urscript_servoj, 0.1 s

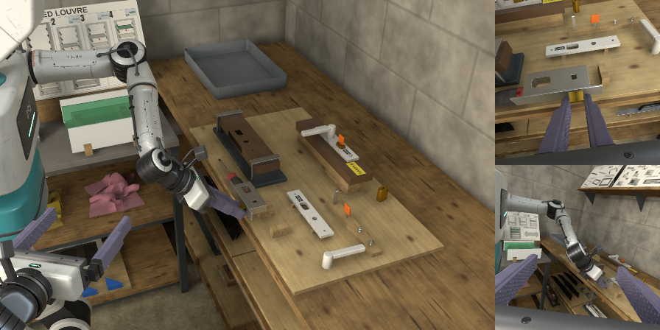R joints -23 34 67 125 -41 93 -48, 266 -305 312, 42 90 -7, 91 -42 5, 128. L joints 94 -2 -116 89 47 -79 -65, 576 -22 69, 73 13 -67, 18 -98 0, 21. Torso joints 354. Base. Camera 382 -1099 933, 17 81 -56, 98 -20 0
servoj([-0.3957, 0.5943, 1.1644, 2.1830, -0.7168, 1.6197, -0.8423]) # right
rq_move(0) # right
servoj([1.6433, -0.0276, -2.0206, 1.5461, 0.8211, -1.3733, -1.1379]) # left
rq_move(212) # left
set_torso([0.354])
set_base([0.000, 0.000, 0.0000])

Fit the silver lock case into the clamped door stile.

servoj([-0.3961, 0.5933, 1.1649, 2.1835, -0.7176, 1.6203, -0.8429]) # right
servoj([1.6798, 0.1069, -2.0511, 1.7576, 0.7679, -1.4230, -1.0607]) # left
rq_move(255) # left
